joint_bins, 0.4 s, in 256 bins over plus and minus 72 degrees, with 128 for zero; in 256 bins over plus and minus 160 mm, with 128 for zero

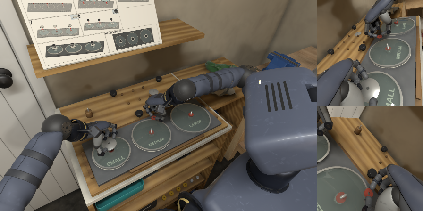R joints 90 29 -81 120 59 -86 72, 478 -13 76, 1 0 -100, 95 31 1, 7, tips 18 31 107, 18 61 108, 7 45 63, -10 43 56, -22 42 51. L joints 87 70 -80 115 114 -61 -5, 439 192 79, -25 -21 -95, -62 78 -1, 28, tips 16 -17 107, 16 -76 108, 7 -45 63, -10 -43 56, -22 -42 51. Torso joints 523. Base. Camera 11 306 671, 59 -43 -68, -54 -84 5

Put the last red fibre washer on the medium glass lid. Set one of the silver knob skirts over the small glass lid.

128 118 128 132 127 120 140 0 128 128 128 128 128 128 128 128 128 128 128 128 128 128 128 128 128 128 128 128 128 128 34 128 128 128 128 128 128 128 128 128 128 128 128 128 128 128 128 128 128 128
